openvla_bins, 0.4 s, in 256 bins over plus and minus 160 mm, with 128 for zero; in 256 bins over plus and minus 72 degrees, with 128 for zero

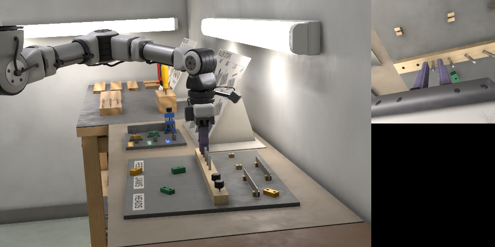R 47 64 1366, 5 98 21, 8 21 -97, 20. Base. Camera 404, -5 -98 -21

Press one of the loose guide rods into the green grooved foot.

128 128 128 128 128 128 0 128 128 128
